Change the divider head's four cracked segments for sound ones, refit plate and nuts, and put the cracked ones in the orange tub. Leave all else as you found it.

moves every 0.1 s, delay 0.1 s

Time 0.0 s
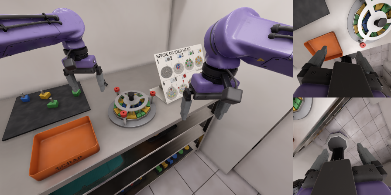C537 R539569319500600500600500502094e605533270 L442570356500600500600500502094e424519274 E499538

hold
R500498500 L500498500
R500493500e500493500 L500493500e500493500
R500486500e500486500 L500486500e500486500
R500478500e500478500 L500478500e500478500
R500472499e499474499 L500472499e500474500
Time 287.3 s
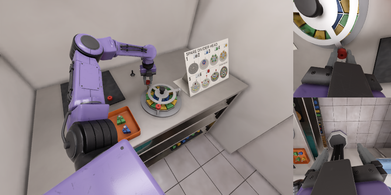C548 R591567253500600500561500421094e591530171 L501639411500600501401500485030e448553354 E552548

hold
L500501500
hold
L500499499500487500500
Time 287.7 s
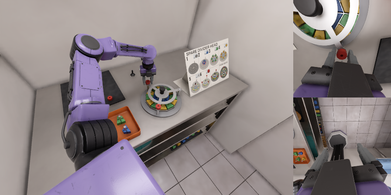C548 R591566253500600500561500421094e591530171 L501640410500600500401500485040e448553353 E552548

L500499499500465500500
L500499500500443500500e511486497
L500499500499431500500
L500499500500427499500
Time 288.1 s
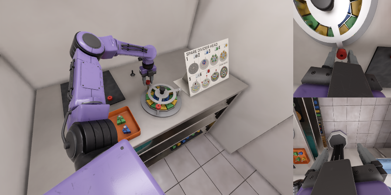C548 R591566253500600500561500421094e591530171 L501639410500600500416500446040e451550353 E552548

L500499500500426500500
L500499500500426500500
L500499500500426500500
L500500500500426500500e524485494
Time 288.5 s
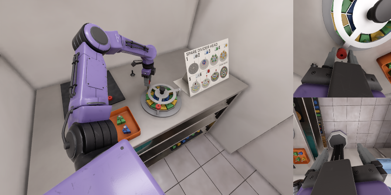C548 R591567253500600500561500421094e591530171 L501639410500600500486500401040e459543351 E552548

L500500500500426500500
L499500500500426500500
L499500500500426500500
L500499500500426500500
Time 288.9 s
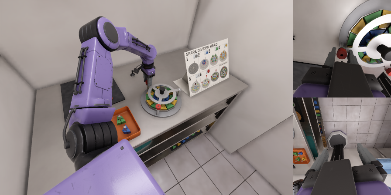C548 R591567253500600500561500421094e591530171 L501640410500600500566500425040e468539348 E552548

L500499500500427500500
L500500500500427500500
L500500500500427500500
L500500500500426500500e524499493
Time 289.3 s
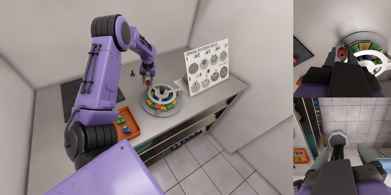C548 R591567253500600500561500421094e591530171 L501639410500600500600500491040e475537346 E552548

L500499500500426500500
L500500500500426500500
L500500500500426500500
L500500500500426500500
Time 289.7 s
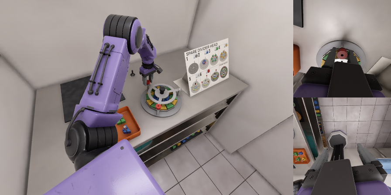C548 R591566253500600500561500421094e591530171 L501639410500600500564501577040e486537343 E552548

L500500500500426500500
L500500500501427500500
L500500500501427500500
L500500500500439500500
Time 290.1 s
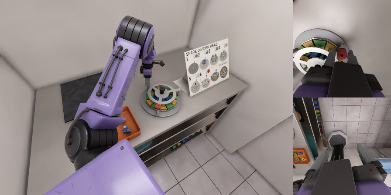C548 R591566253500600500561500421094e591530171 L501639410500600500483500599040e494538340 E552548

L500500500500462500500
L500499500500483500461
L500500500
hold
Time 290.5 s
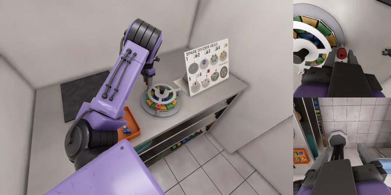C548 R591566253500600500561500421094e591530171 L501639410500600500443500582031e496539340 E552548

hold
L500500500500513500500
L500500500500536500500
L500500500500558500500
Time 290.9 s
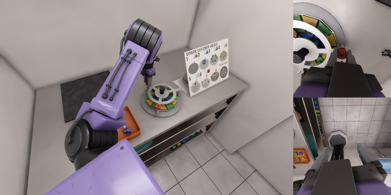C548 R591566253500600500561500421094e591530171 L501639410500600500448500586030e495539340 E552548

L500500500500570500500
L500500500500573500500
L500500500500573500500
L500500500500574500500
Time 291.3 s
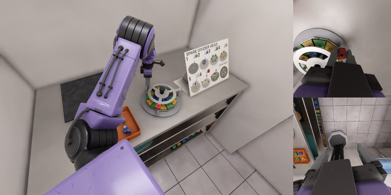C548 R591566253500600500561500421094e591530171 L501639410500600500524500597030e489537342 E552548

L500500500500574499500
L500500500500574499500
L500500499499574500500
L500500499500574500500
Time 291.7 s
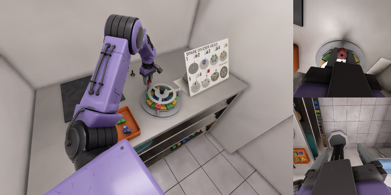C548 R591566253500600500561500421094e591530171 L501639410500600500589500545030e480536345 E552548

L499500499500574500500
L499500499500574500500
L499500499499574500500
L499500499499574500500e468511509
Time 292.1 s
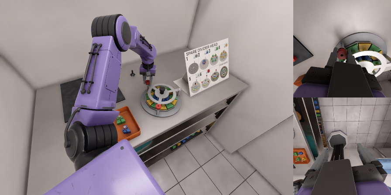C548 R591566253500600500561500421094e591530171 L501639410500600501592500462030e471537347 E552548

L499500499500574500500
L499500499500574500500
L499500499500574500500
L499500499500573500500
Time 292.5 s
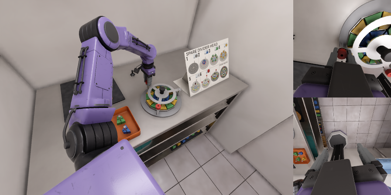C548 R591566253500600500561500421094e591530171 L501639410500600500531500405030e461542350 E552548

L499500499500573500500
L499500500500574500500e475520507
L499500500500574500500
L499500500500574500500
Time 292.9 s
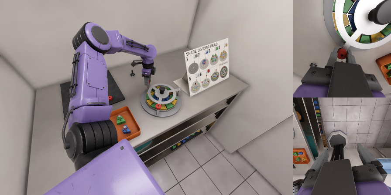C548 R591566253500600500561500421094e591530171 L501639410500600500448500414030e453548352 E552548

L499500500500574500500
L499500500500561500500
L499500500500538500500
hold
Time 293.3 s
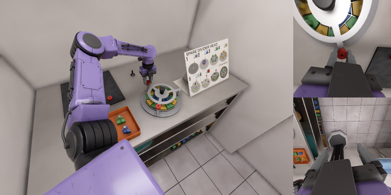C548 R591567253500600500561500421094e591530171 L501640410500600500403500477030e448553353 E552548

hold
hold
L499500500500500500500
hold
hold
